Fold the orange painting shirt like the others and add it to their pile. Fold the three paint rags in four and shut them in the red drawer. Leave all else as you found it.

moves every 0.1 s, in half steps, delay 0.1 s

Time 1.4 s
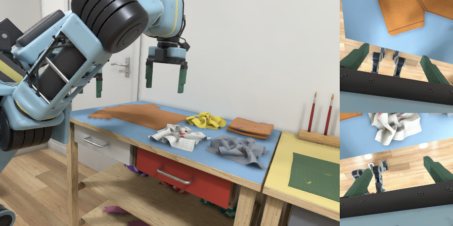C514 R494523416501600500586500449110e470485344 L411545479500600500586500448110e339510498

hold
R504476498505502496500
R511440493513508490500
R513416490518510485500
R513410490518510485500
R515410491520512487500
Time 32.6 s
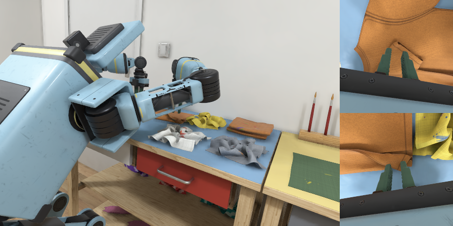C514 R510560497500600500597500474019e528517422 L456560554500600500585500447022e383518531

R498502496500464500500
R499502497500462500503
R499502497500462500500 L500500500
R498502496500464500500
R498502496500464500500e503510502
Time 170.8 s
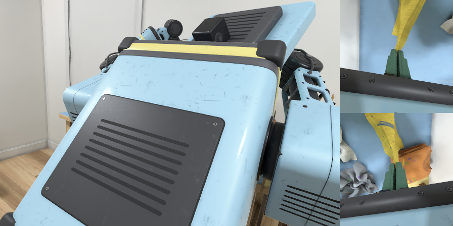C514 R558515472516594529548467581003e589500401 L508515502517595527451532419002e440512475

R500460500e488472500 L500460500e501460494
R500460500e486472501 L500458500e502460492
R500468500e490476501 L500468500e501468494
R502468501e490476501 L502468501e500468496
R501464503e488474500 L502466501e501464494
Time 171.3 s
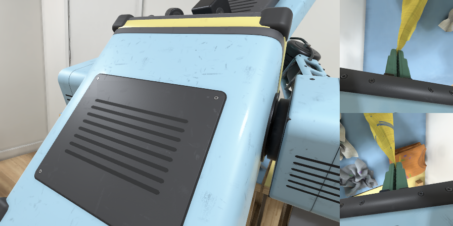C514 R558505472516594529548467581003e586492401 L507505502516595527451532418002e441502473

R499466502e488474500 L500466500e501466494
R500468500e490476501 L499468502e500468496
R502468501e490478501 L501468503e502468497
R501468503e487478502 L502468501e502464497
R501474503e492478502 L502474501e500468496
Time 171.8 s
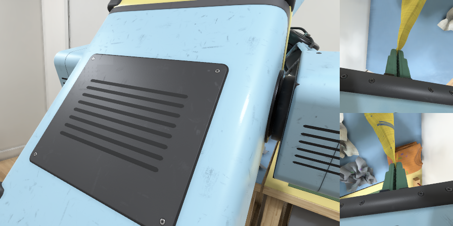C514 R558495472516594529548467581003e583486401 L508495502516595527451532418002e441493471

R502486501e499484502 L502486501e498480499
R502498501499500502500 L502498501500500500500
hold
hold
R498496499
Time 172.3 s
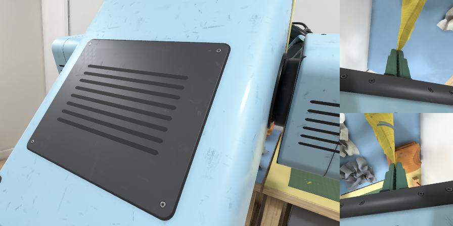C514 R559492472516595528549468581003e582483402 L508493503516595527451531418002e441488471

hold
hold
hold
hold
hold
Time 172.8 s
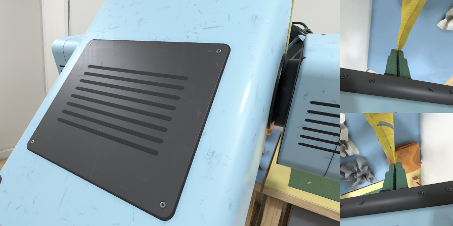C514 R558492472516595528549468581003e582483402 L508492503516595527451531418002e441488471

hold
hold
hold
hold
hold
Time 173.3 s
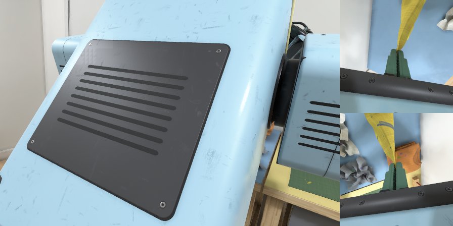C514 R558492472516595528549468581003e582483402 L508492503516595527451531418002e441488471

hold
hold
hold
hold
hold
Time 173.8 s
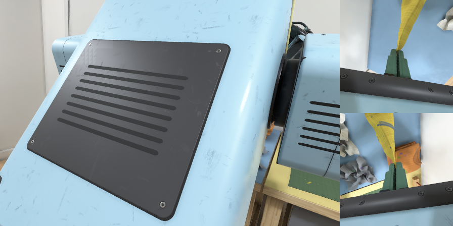C514 R558492472516595528549468581003e582483402 L508492503516595527451531418002e441488471

hold
hold
hold
hold
Re502488497
Re510478487
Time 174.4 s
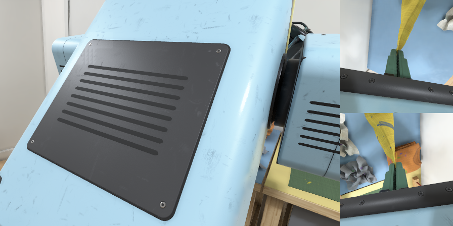C514 R558492472516595528549468581003e582483402 L508492503516595527451531418002e441488471

Re507472488
Re506472487
hold
hold
Re502494497
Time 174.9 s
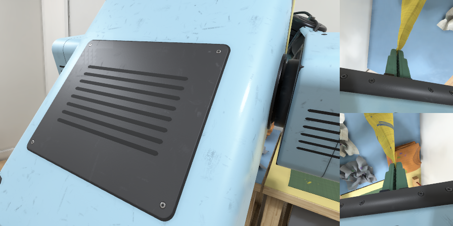C514 R558492472516595528549468581003e583477399 L508492503516595527451531418002e441488471

hold
hold
hold
hold
B500502500
B499505500
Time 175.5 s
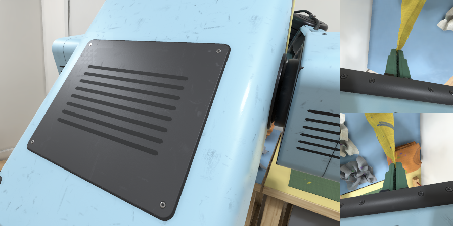C514 R558492472516595528549468581003e584476398 L508492503516595527451531418002e441488471

B498508500
B497510500
B497513500
B497516500
B496518500
